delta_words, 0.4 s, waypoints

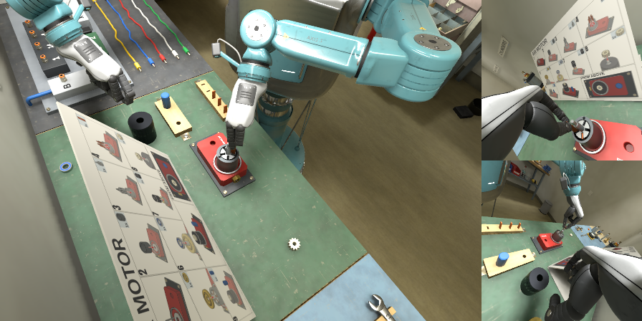R -243 479 464, 0 100 0, 83 0 -57, 31, tips 16 15 108, 16 79 109, 6 43 74. L 24 498 368, -4 99 -12, 16 12 98, 0, tips 16 -40 124, 17 -53 126, 7 -45 63. Base. Camera 621, 6 84 54, 100 -8 0

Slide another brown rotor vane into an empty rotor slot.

R right 0 open 1t500500500i500500500m500500500 L down 10 tipaway 0t502491497i500508497 B500500500
